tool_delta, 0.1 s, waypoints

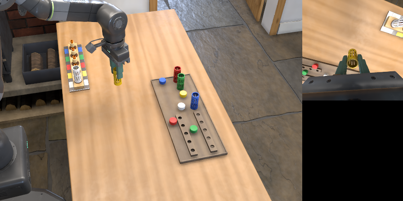R -118 888 1026, 0 100 0, -59 0 81, 27. Base. Camera 1040, 0 71 71, 100 0 0

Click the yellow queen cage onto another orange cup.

R520578490499500500474 B500500500
